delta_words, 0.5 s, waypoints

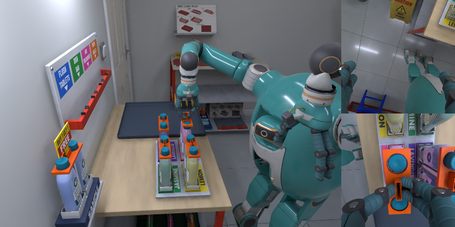R 69 474 865, -1 100 -1, -100 -1 -5, 3, tips 0 -10 144, 12 10 146, -12 10 146. L 320 360 458, 0 100 0, -31 0 95, 126, tips 0 75 145, 12 -74 147, -12 -74 147. Base. Camera 676, 0 47 88, 100 0 0

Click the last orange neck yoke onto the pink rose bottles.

R right 1 down 18 close 3t500519490i500485493m500485493 L right 0 B500500500
